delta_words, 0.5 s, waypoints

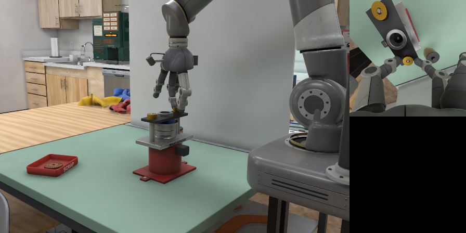R 11 206 1109, 0 100 0, -37 0 93, 33, tips 0 -29 176, 30 125 157, 0 27 178, -30 124 157. Camera 415, 0 22 98, 100 -1 0

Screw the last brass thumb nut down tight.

R down 4 ccw 56 open 1t500500500i500500500m500500500r500500500
